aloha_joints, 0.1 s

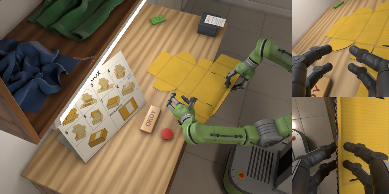R joints -26 -41 67 96 48 -121 79, 405 -5 903, 31 29 -91, 94 -20 26, 8, tips 19 -10 147, 18 13 146, -18 11 147, -18 -11 147. L joints 28 4 43 58 103 -110 24, 621 219 958, 51 -77 -37, -83 -34 -44, 28, tips 18 22 146, 18 -22 147, -18 -22 147, -18 22 147. Torso joints 676. Base. Camera 472 967 1999, 22 -55 -81, -92 -38 0
[0.482, 0.071, 0.752, 1.017, 1.795, -1.916, 0.415, 0.23, 0.018, 0.022, 0.146, 0.018, -0.022, 0.147, -0.018, -0.022, 0.147, -0.018, 0.022, 0.147, -0.455, -0.717, 1.169, 1.679, 0.845, -2.112, 1.379, 0.06, 0.019, -0.010, 0.147, 0.018, 0.013, 0.146, -0.018, 0.011, 0.147, -0.018, -0.011, 0.147, 0.676, 0.000, 0.000, 0.000]

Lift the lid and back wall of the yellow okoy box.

[0.462, 0.079, 0.769, 0.943, 1.760, -1.792, 0.697, 0.23, 0.018, 0.022, 0.146, 0.018, -0.023, 0.147, -0.018, -0.022, 0.147, -0.018, 0.022, 0.147, -0.454, -0.716, 1.169, 1.679, 0.845, -2.111, 1.379, 0.00, 0.019, -0.005, 0.147, 0.018, 0.009, 0.146, -0.018, 0.006, 0.147, -0.018, -0.006, 0.147, 0.676, 0.000, 0.000, 0.000]
